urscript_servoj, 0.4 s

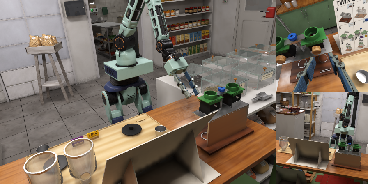R joints -26 24 -18 133 7 -23 6, 579 49 216, 74 -2 -67, -3 -100 0, 43. Torso joints 439. Base. Camera 1256 -618 647, -80 45 -41, 52 85 -8
servoj([-0.4458, 0.4239, -0.3171, 2.3206, 0.1284, -0.4028, 0.1015])
rq_move(175)
set_torso([0.439])
set_base([0.000, 0.000, 0.0000])

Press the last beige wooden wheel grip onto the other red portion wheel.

servoj([-0.0492, 0.3606, -0.0619, 1.9755, 0.0129, 0.3312, 0.0159])
set_base([0.000, 0.000, 0.0001])
